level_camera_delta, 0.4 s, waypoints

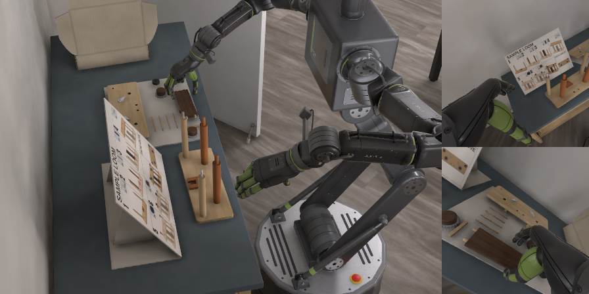R -137 1365 1754, 2 100 -9, -97 0 -24, 61, tips 15 9 125, 23 85 125, 6 85 125, -10 40 66, -21 39 60. L 98 1110 1070, -9 96 26, 99 7 11, 96, tips 15 12 123, 21 -106 124, 4 -106 125, -13 -107 122, -28 -104 102. Base. Camera 1410, 0 68 73, 100 0 0

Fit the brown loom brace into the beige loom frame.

R502523500502498501499t501501500i500499500m500499500r500500499l501499500 L500500500 B500500500
